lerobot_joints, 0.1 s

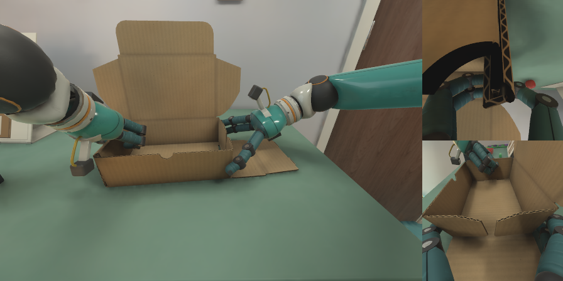R joints 65 56 -61 83 136 -47 6, 519 -70 30, 1 88 -47, 100 -1 -1, 126, tips 0 -91 135, 12 87 138, -12 82 142. L joints 72 57 -71 122 19 -76 -5, 540 143 44, 72 -4 -69, 8 100 3, 13, tips 0 17 130, 12 -13 130, -12 -12 130. Torso joints 435. Base. Head -7 28. Camera 194 -11 219, 88 -10 -47, -12 -99 0
{"right_j1.pos": 65.4, "right_j2.pos": 55.6, "right_j3.pos": -60.9, "right_j4.pos": 82.9, "right_j5.pos": 135.9, "right_j6.pos": -46.9, "right_j7.pos": 5.8, "right_grip.pos": 100, "right_thumb_x.pos": 0.0, "right_thumb_y.pos": -91.3, "right_thumb_z.pos": 135.0, "right_index_x.pos": 11.5, "right_index_y.pos": 86.8, "right_index_z.pos": 138.5, "right_middle_x.pos": -11.5, "right_middle_y.pos": 82.4, "right_middle_z.pos": 141.5, "left_j1.pos": 71.6, "left_j2.pos": 57.1, "left_j3.pos": -70.9, "left_j4.pos": 122.1, "left_j5.pos": 19.2, "left_j6.pos": -76.4, "left_j7.pos": -5.4, "left_grip.pos": 10, "left_thumb_x.pos": 0.0, "left_thumb_y.pos": 17.4, "left_thumb_z.pos": 129.8, "left_index_x.pos": 11.5, "left_index_y.pos": -13.4, "left_index_z.pos": 130.3, "left_middle_x.pos": -11.5, "left_middle_y.pos": -12.3, "left_middle_z.pos": 130.1, "t1.pos": 434.7, "forward.pos": 0.0, "left.pos": 0.0, "turn_left.pos": 0.0, "pan.pos": -6.8, "tilt.pos": 28.0}

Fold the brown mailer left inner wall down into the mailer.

{"right_j1.pos": 65.4, "right_j2.pos": 55.5, "right_j3.pos": -61.0, "right_j4.pos": 82.7, "right_j5.pos": 135.9, "right_j6.pos": -47.0, "right_j7.pos": 5.7, "right_grip.pos": 100, "right_thumb_x.pos": 0.0, "right_thumb_y.pos": -90.3, "right_thumb_z.pos": 136.0, "right_index_x.pos": 11.5, "right_index_y.pos": 85.1, "right_index_z.pos": 139.2, "right_middle_x.pos": -11.5, "right_middle_y.pos": 83.4, "right_middle_z.pos": 141.5, "left_j1.pos": 71.5, "left_j2.pos": 56.9, "left_j3.pos": -71.0, "left_j4.pos": 121.8, "left_j5.pos": 19.1, "left_j6.pos": -76.3, "left_j7.pos": -5.3, "left_grip.pos": 11, "left_thumb_x.pos": 0.0, "left_thumb_y.pos": 17.6, "left_thumb_z.pos": 128.9, "left_index_x.pos": 11.5, "left_index_y.pos": -14.3, "left_index_z.pos": 130.4, "left_middle_x.pos": -11.5, "left_middle_y.pos": -12.1, "left_middle_z.pos": 130.0, "t1.pos": 434.8, "forward.pos": 0.0, "left.pos": 0.0, "turn_left.pos": 0.0, "pan.pos": -6.8, "tilt.pos": 28.0}
